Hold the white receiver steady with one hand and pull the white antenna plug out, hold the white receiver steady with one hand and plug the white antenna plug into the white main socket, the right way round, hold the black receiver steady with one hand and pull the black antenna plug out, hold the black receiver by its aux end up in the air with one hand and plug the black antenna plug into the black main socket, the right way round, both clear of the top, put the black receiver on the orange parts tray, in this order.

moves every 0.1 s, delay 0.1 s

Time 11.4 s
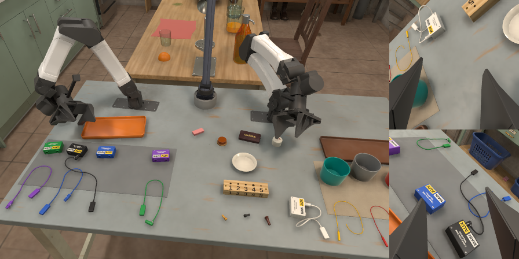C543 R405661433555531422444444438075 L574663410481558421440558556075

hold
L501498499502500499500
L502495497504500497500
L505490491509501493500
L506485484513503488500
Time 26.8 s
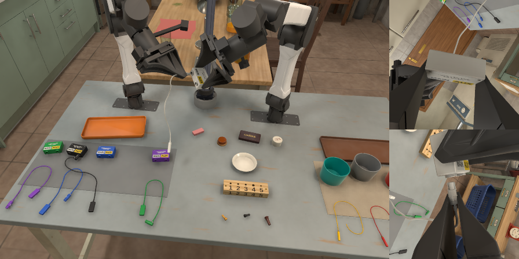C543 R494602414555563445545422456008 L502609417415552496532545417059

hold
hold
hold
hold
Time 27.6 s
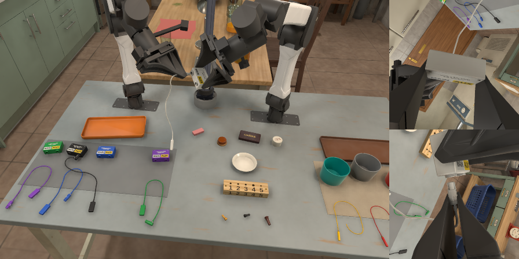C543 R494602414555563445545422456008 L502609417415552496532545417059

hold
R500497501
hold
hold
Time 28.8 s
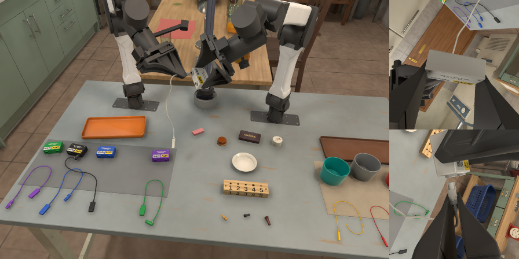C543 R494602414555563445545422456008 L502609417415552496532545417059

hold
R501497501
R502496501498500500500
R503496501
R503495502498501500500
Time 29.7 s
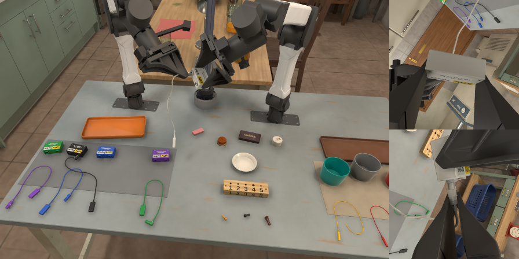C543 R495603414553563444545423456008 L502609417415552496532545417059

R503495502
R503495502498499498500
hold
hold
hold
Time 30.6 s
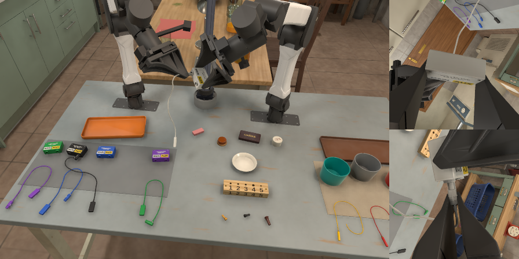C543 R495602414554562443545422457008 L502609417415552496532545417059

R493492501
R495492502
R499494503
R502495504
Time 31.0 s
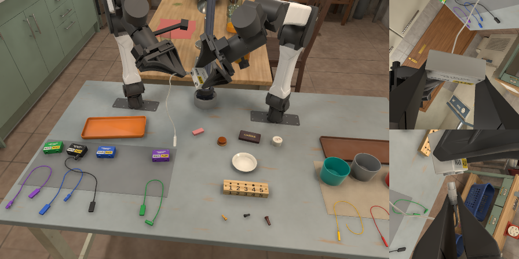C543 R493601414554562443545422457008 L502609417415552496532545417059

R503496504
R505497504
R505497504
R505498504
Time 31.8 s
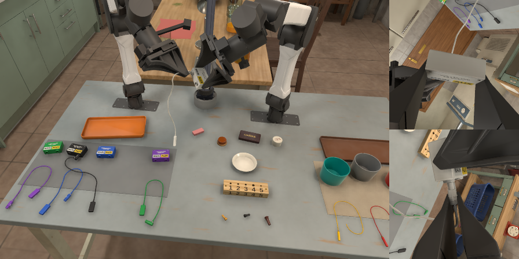C543 R495601415554562443545422457008 L502609417415552496532545417059

hold
R498497501
R494496499
R493496499
R493496499
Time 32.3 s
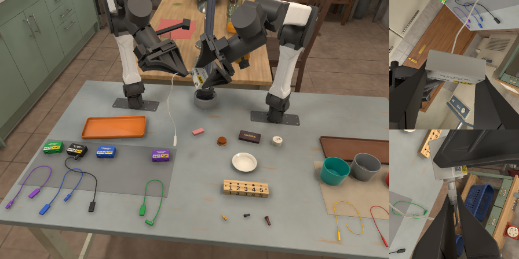C543 R494601414554562443545422457008 L502609417415552496532545417059

hold
R499496501
R503497503
R504498503
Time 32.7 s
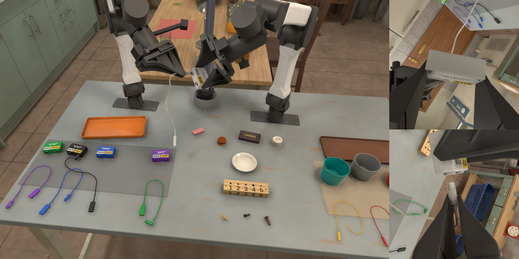C543 R493602414554562443545422457008 L502609417415552496532545417059

R505499504
R505500504
R505500503
R504499502
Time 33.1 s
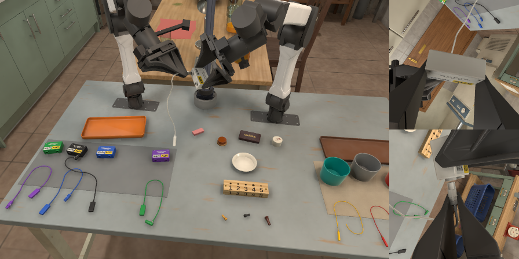C543 R495602415554562444545422457008 L502609417415552496532545417059

hold
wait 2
R506500506501498499500 L495492496497501503500
R509501511502496498500 L493488492495501505500
R512502515505494498500 L490486489493500506500
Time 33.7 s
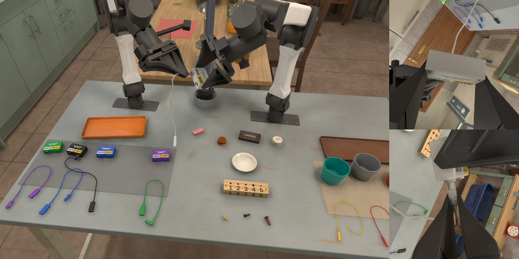C543 R495602415554562443545422457008 L502609417415552496532545417059

R516504520508492498500 L487483485491500508500
R522506528513489499500 L483478477488499510500
R527507537516485498500 L478472471484499513500
R533509546515480494500 L474466465480498516500
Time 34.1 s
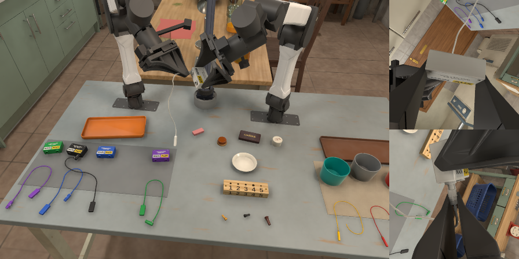C543 R496602415554564445545423454008 L502608417414552496531545416059

R538512556513475490500 L469461460477497518500
R541513563512470488500 L466456455474497520500
R543514568514467487500 L465451451472496523500
R543513569519467489500 L465448452
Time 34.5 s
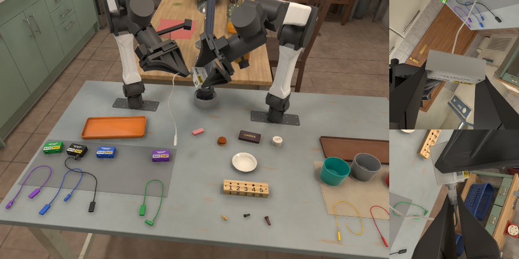C543 R497602416556560443543420458008 L501608416414551496531545416059

R542511570525469492500
R542510570529470495500
R541510568528472495500 L466449455473497523500
R532508553519477494500 L472460463478498518500
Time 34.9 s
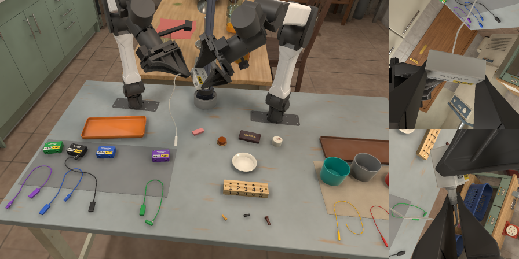C543 R498602416556562444544421457008 L501608416414551496531545416059

R524507536510484494500 L480473474484499513500
R512503518503491497500 L490486486491499507500
R499499501499499500500 L498496498497501502500
R493496493497503501500 L503501504501501499500
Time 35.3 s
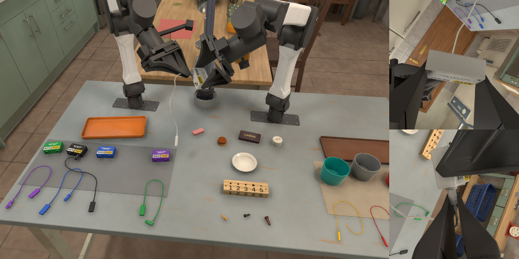C543 R497602416554562444545422456008 L502609417415552497531546416059

R489493489495506501500 L505504510504501497500
R489492489495506501500 L506505511
R491492490
L506505510504501497500
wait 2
R491492490495505501508
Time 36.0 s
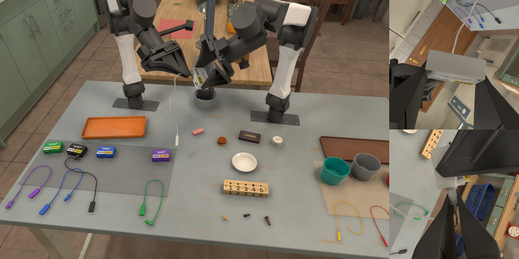C543 R496603415552563442545422456008 L502609417415552497531545416059

hold
R491492490495505501510
R491492490495505501509
R494491493495504500509
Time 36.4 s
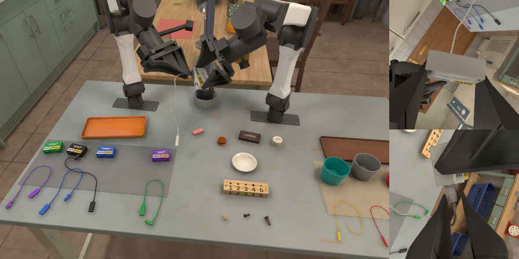C543 R495603414551563442545422456019 L503610417415553498531546417059

R494490496
R493488499 L503500506
R490485505 L503500506501500500500
R485482510497502500504 L504499506501499500500
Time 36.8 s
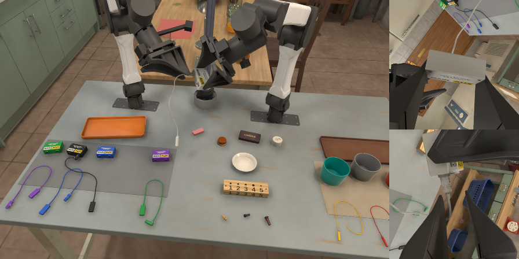C543 R494602414550562440544422456028 L503610418416554499532547418059

R479480514497502501500 L509499505501495500500
R474481515496502503503 L514499503501490500500
R469490511495501506500 L521499503501484500500
R463502503495500509505 L527498501501479501500
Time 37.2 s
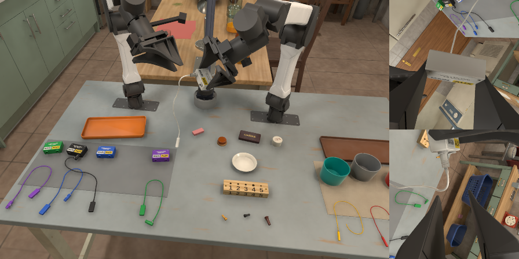C543 R488596418548562438545422457035 L506612419417556495538549421059

R457516493494500512500 L532498501501475501500
R453529486494500515505 L534500501502472500500
R450536482495499518500 L535501501502471500500
R447537480495499519505 L535501500502471500500
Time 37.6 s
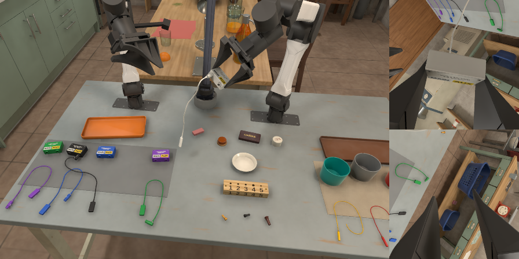C543 R472602416537563432557427463045 L518612420423558471561550439059

R444538484495499519500 L536502501502471500500
R442541491496499519505 L537503502503471500500
R442542498498499518500 L538504503503471499500
R442543502498499518505 L538504503503470499500
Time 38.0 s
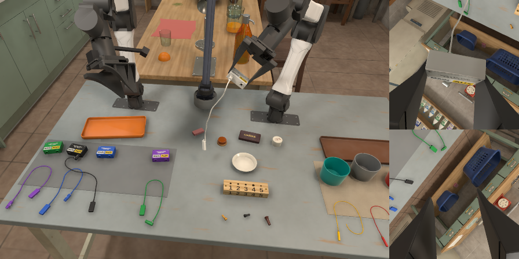C543 R450617409521568429575443467055 L532613421440560447579551468059

R441544506499498518500 L538504503503470499500
R441543511501498518505 L537504503504471499500
R443543517502498518500 L535509501505472499500
R447544523502498518505 L533515500505473498500
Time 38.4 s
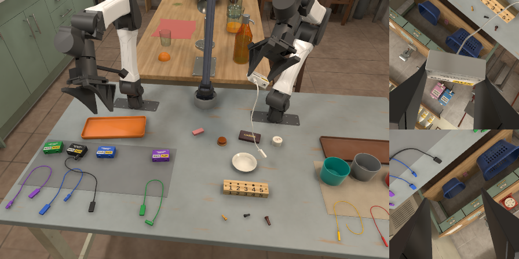C543 R427634411505571430587463468065 L546615421466564431587550503059

R450543529503497517500 L530524499506474496500
R452542532504497516503 L528534498508475494500
R456542530505498514500 L526544495511476493500
R464541526505498512500 L522549491511478493500
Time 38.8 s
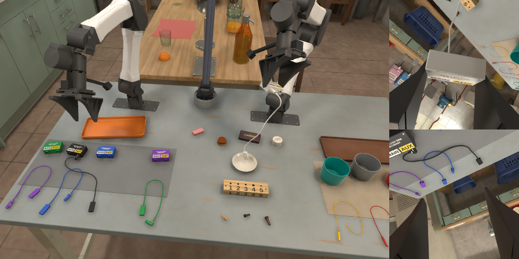C543 R406651422490574434594486470073 L558625421495571430582543538059

R473539519503498509500 L520548484510479494500
R481537513502499507500 L516545477509480494500
R489531505 L514539469508482495500
R494525500501500501500 L512535463506484495500
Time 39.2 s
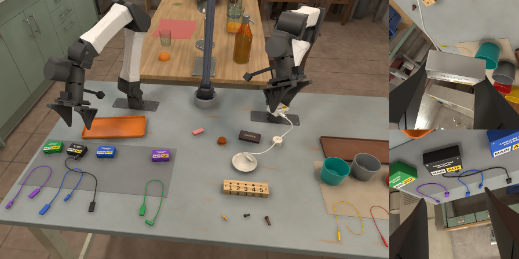C543 R395667430481576437596501472073 L566643416519580443571528564059

R496520498 L512532459504485496500
R498516499 L512531458504486496500
R499510500501500500500 L512531456504486496500
L512528454503486495500
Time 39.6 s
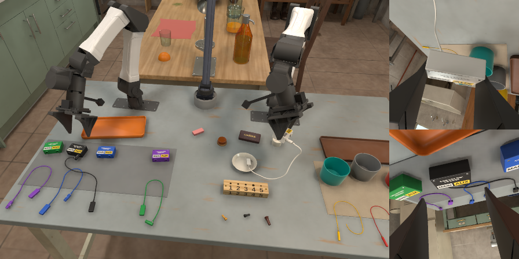C543 R393674429480576438596502472073 L569656401534583455558519579059

L511524451502485496500
R500504501 L511524449501485496500
L512526449502486496500
L513529451502486496500
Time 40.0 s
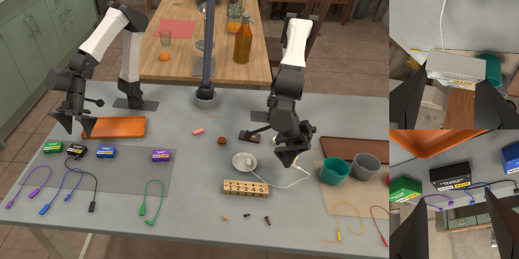C543 R393674429480576438596502472073 L573667384545583468544511589059

L511529454502486496500
L509527460502487496500
L507525466502489496500
L507524473502491496500
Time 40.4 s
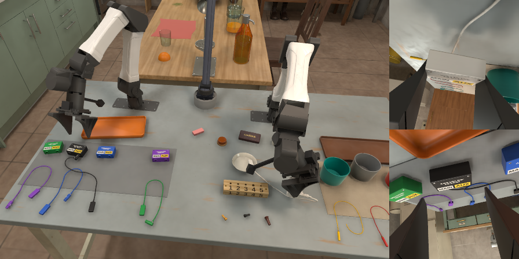C543 R393674429480576438596502472073 L576678368553582480528505596059

L507522482501494497500
L506519489
L505514493
L504512494499498498500
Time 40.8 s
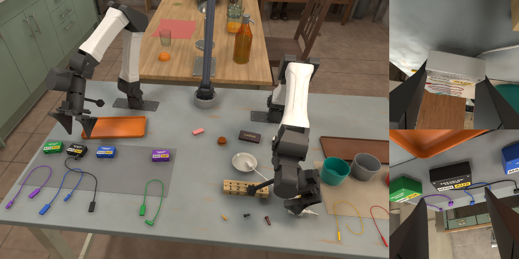C543 R393674429480576438596502472073 L577686361557581486521502598059

L505510497
L505508498
L504507498
L504507498500499499500
hold
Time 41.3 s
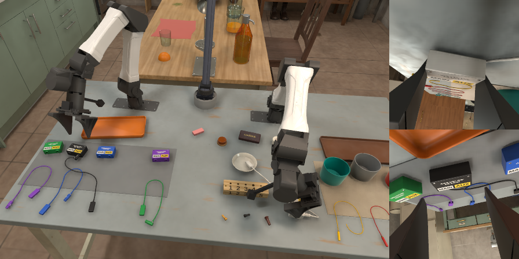C543 R393674429480576438596502472073 L577688360557581486520503598059

hold
R499506499 L504506498
R498510496 L504505498500499499515
R497514493502501501500 L503504498
R497517491 L503503498500499499509
R497518489 L504502498
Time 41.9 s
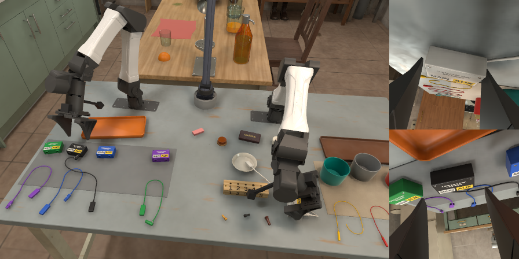C543 R392677428480576438596503472073 L577688360557581486520503598074

R497519490 L503499498
R498520490 L501491499
R499520491 L498482500
R499516493 L496473500
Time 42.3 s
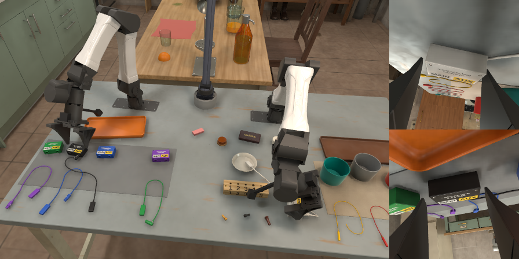C543 R390683423479576438596504471073 L577687360557581486520502598075

R499512496 L494467499
R500508498 L492467499
L493474499
L496482499
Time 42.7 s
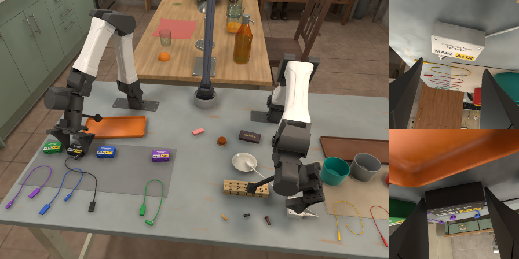C543 R390686421479576438596504472073 L575678361558581488519501598075

hold
L499490497
R501504500501500500460
R501504500501500500460
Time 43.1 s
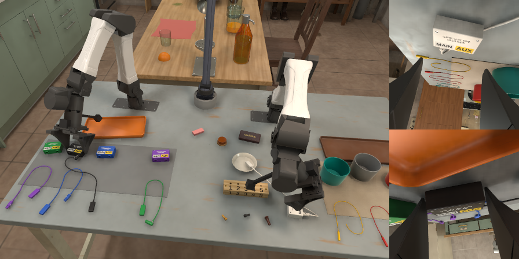C543 R390686421479576439596504472073 L574676361558581488519500598075

R501504500501501500460
R501504501501501499490
R501504501501500499490
R501504501501500499490
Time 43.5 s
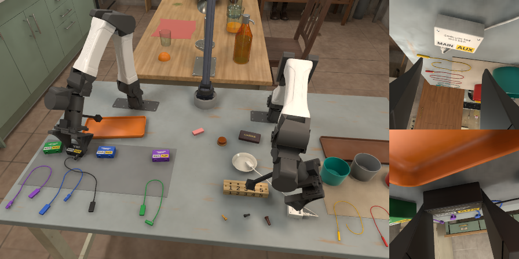C543 R390686421478576439596504471059 L574676361558581488519501598075

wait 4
R501501500
R501497500
R501489500
R501479498500499500500
R502467493498498501500
R503457487496497501500
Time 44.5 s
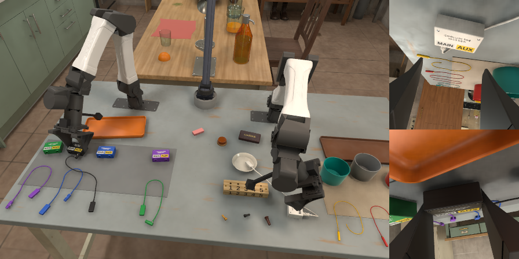C543 R391684422480578441596503471059 L574676361558581488519501598075

R506449482495495500500
R510445479495493499500
R514444476495491498500 L496491499498501502500
R518443474495489497500 L492488501498502505497
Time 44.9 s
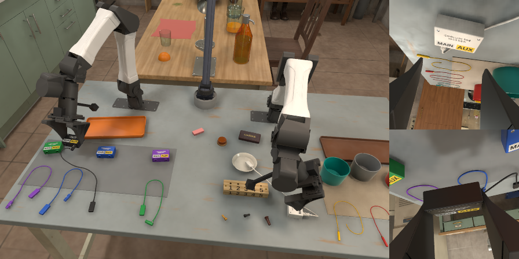C543 R393669417484577438597501476059 L574676361558581488519501598075

R518442472495488497500 L484482505499505510500
R518443470495488496500 L476477509499507516495
R518445470496488496500 L467470515500511522500
R518448471496488496500 L460464520500514526494
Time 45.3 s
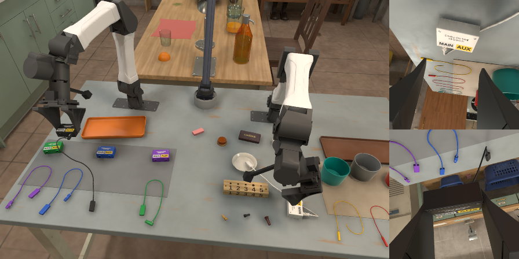C543 R399648407496573432599496490059 L569671362547587485524503597067

R520448470497488496500 L457458524499518529500
R523448470496488496500 L456453528498520531495
R526451476496488496500 L457448529496521531500
R530458485496487496500 L460444530495522530495
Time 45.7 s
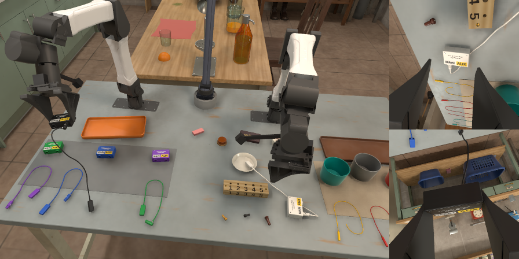C543 R406628395509570430599491504059 L554657370508597479541516590056

R535467494497485495500 L466444534493522528500
R542474501497484495500 L470443539491523528494
R548482510497483494500 L472441541489523527500
R553487518496482494500 L473439543488523527495
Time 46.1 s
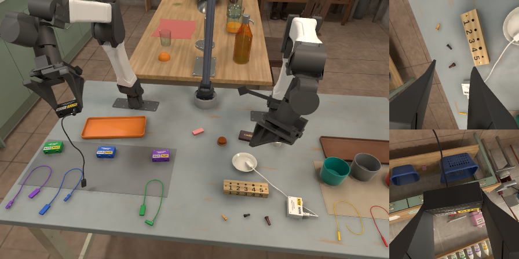C543 R418615392526567430597486522059 L539636383463590476554542573045

R556487527495482494500 L475440547487523526500
R556486531495482494500 L480442550486523525495
R557487531494481494500 L485443551486522524500
R556490529494481494500 L488446550486522523497
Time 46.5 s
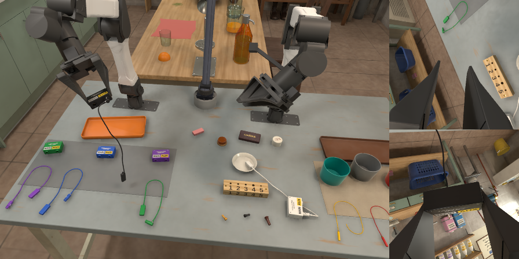C543 R439612401546562437588479543059 L529613400428566480553571546035

R556493529495481493500 L487456547488520519500
R555493528495482493500 L484466542490518514500
R556492529495482493500 L480477534493515509500
R556491530495482493500 L478486526495512504500
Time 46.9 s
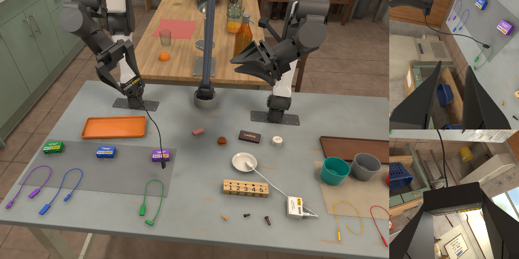C543 R460610411565555447573475563059 L524596417410543494541588522032

R555491532495482493500 L475494518497510500500
R551492532496483493500 L475499512499508497500
R544492528496485494500 L478502505500506496500
R536493522497487495500 L481503502501504496500
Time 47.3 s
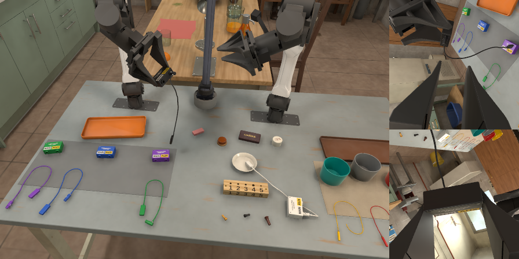C543 R480608422579548461555473579059 L515594425409542505542590513032

R526493516497491496500 L487503502501503497500
R517494511498494496500 L491503502501502498500
R509495507498496497500
hold
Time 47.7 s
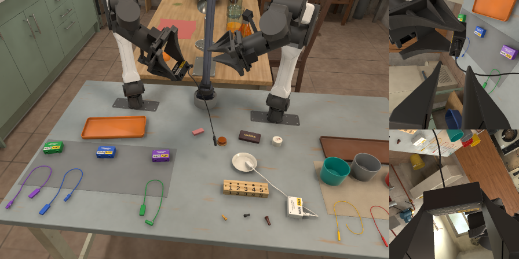C543 R491607428585544470545472585059 L510595426411545510546588512032

L498500499500500499500
hold
hold
hold
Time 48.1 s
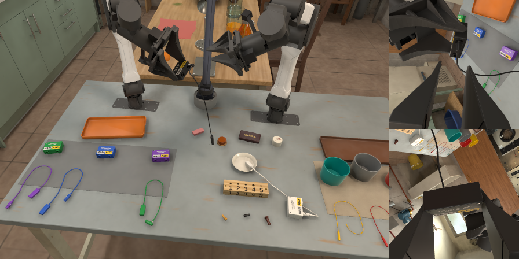C543 R492607428585544471544472586059 L510595426412545510547588511032

L499501500
hold
hold
hold
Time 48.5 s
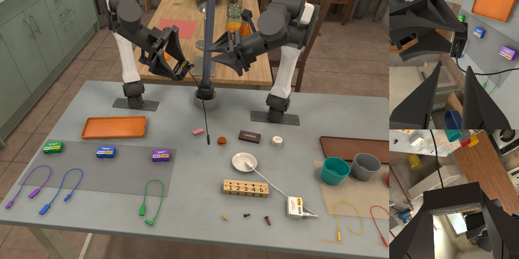C543 R492607428585544471544472585059 L510595426412545511546588511032

hold
hold
hold
hold
